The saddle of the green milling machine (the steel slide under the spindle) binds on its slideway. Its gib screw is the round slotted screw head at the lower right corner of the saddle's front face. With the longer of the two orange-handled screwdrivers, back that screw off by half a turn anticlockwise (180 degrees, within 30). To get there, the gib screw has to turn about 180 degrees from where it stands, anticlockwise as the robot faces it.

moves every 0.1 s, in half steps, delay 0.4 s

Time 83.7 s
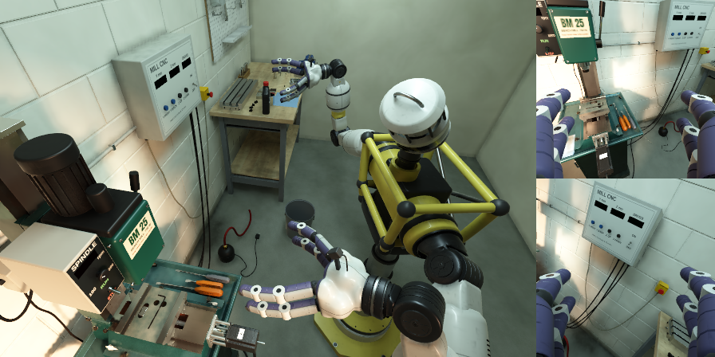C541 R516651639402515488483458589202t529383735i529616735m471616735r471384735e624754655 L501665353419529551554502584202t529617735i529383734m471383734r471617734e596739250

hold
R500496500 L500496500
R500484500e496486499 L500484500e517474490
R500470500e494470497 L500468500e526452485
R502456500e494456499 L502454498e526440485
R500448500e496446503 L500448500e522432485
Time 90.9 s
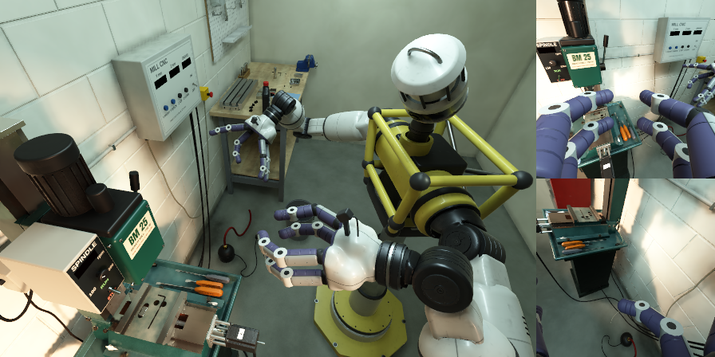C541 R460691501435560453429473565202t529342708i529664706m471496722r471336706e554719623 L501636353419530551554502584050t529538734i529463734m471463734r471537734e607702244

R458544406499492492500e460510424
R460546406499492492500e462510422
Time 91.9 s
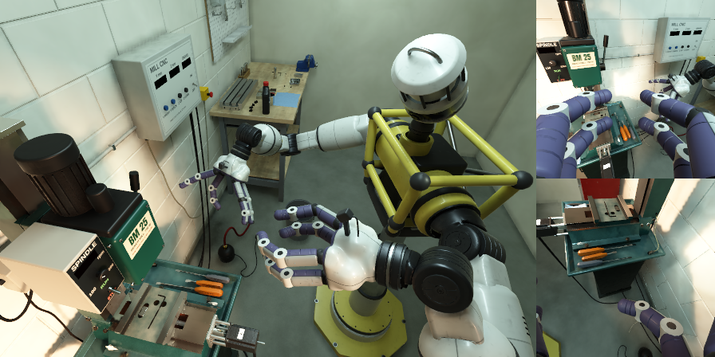C541 R439717451456572446415486550202t529342708i529664706m471496722r471336706e529722581 L501636353419530551554502584051t529539734i529462734m471462734r471538734e607702244

R458546406499494494500e482488411
R458546406501494494500e484482407
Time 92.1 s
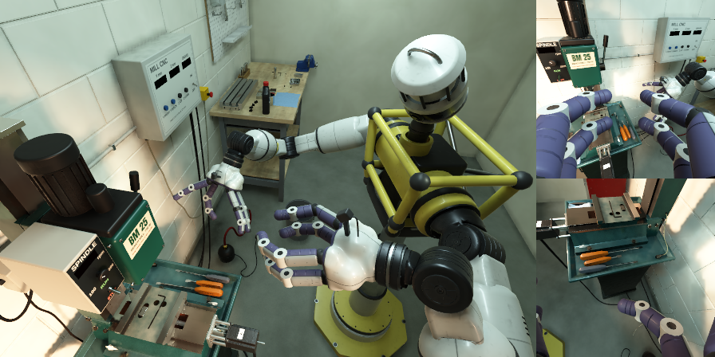C541 R435722441462574444412490547202t529342708i529664706m471496722r471336706e526722573 L501636353419530551554502584051t529539734i529462734m471462734r471538734e607702244

R458546406501494494500e487478403
R460546406501494496500e491476400
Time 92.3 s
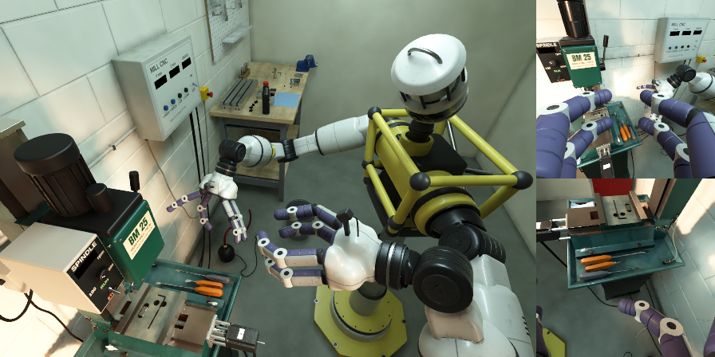C541 R431727431466575444410492544202t529342708i529664706m471496722r471336706e523720563 L501636353419530551554502584051t529539734i529462734m471462734r471538734e607702244

R460546410501494496500e494468398
R461542412501496496500e498462395
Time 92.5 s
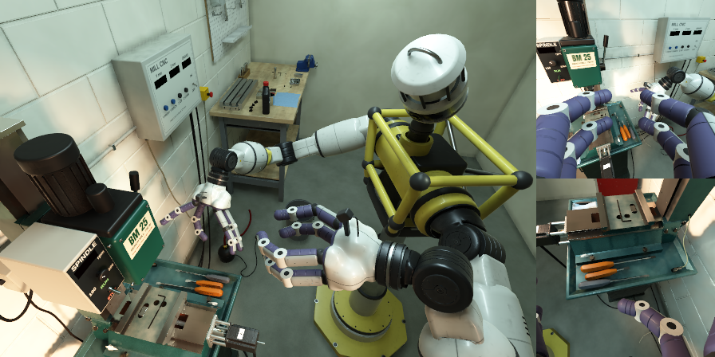C541 R427732421471577443409496541202t529342708i529664706m471496722r471336706e521718553 L501636353419530551554502584051t529539734i529462734m471462734r471538734e607702244

R461540414501496496500
R471532433502498500500
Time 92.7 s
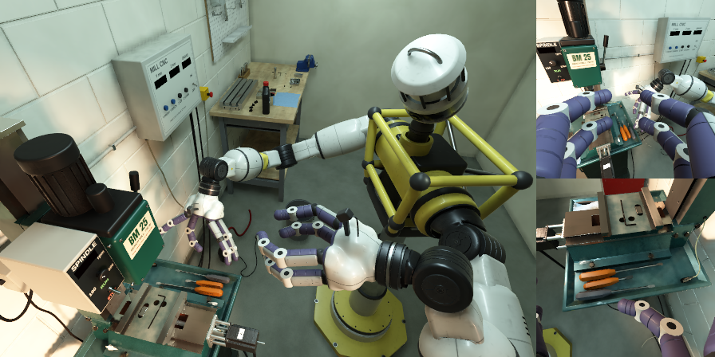C541 R423737411476578442407499537202t529342708i529664706m471496722r471336706e519715542 L501636353419530551554502584051t529539734i529462734m471462734r471538734e607702244

R478522455502500502500
R489510478
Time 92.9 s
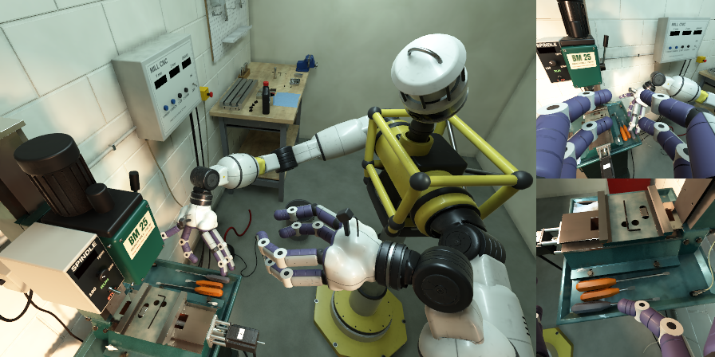C541 R420741404480579442406501534202t529342708i529664706m471496722r471336706e518710530 L501636353419530551554502584051t529539734i529462734m471462734r471538734e607702244

R493502493499504504500
hold
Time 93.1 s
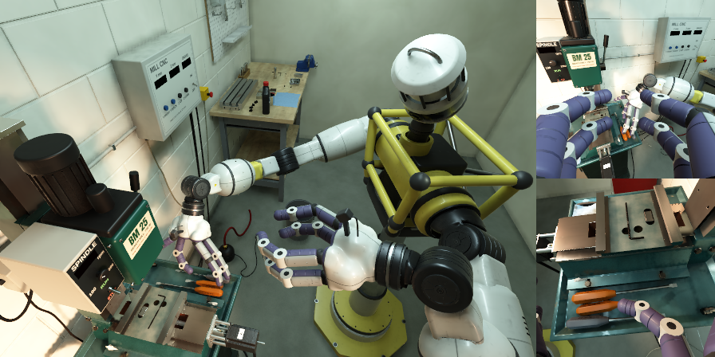C541 R416746392486580441405506530202t529342708i529664706m471496722r471336706e518704517 L501636353419530551554502584051t529539734i529462734m471462734r471538734e607702244

hold
R500510498 L498516500504500497500
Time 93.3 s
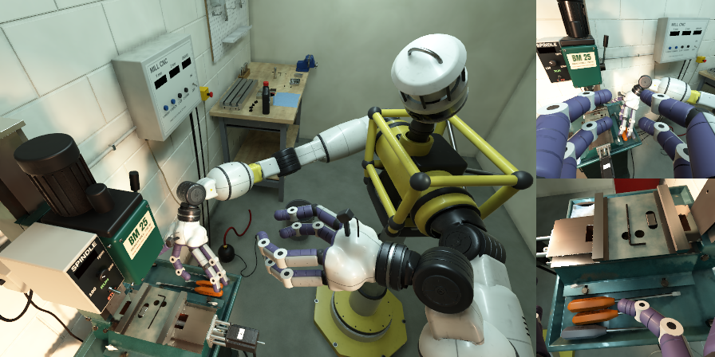C541 R414748389487580442405506530202t529342708i529664706m471496722r471336706e518699509 L501636353419530551554502584051t529539734i529462734m471462734r471538734e607702245

R502520498 L496534499511500495500
R503532496 L490552499517500492500
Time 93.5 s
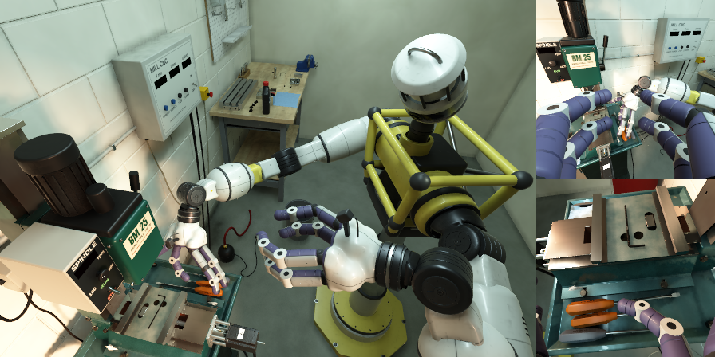C541 R414748388485580442405505531202t529342708i529664706m471496722r471336706e519698508 L501636353419530551554502584051t529539734i529462734m471462734r471538734e607703245

R503538496 L488564500522500489500
R504538497 L490568503522498489500
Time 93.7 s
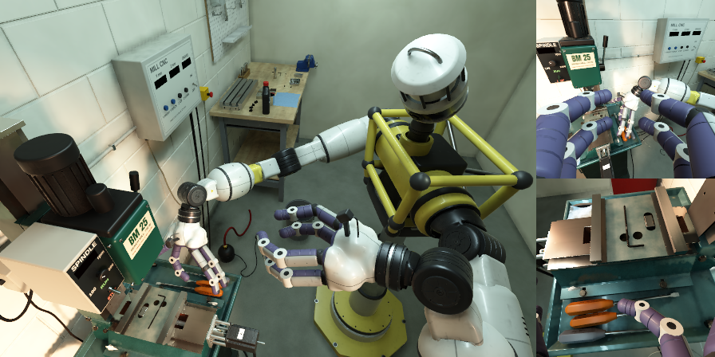C541 R413748388484580442405504531202t529342708i529664706m471496722r471336706e519699508 L501637353419529552554502584051t529539734i529462734m471462734r471538734e607703245

R506534497 L490570503520498489500
R511524495498502502500 L492570503520498487500
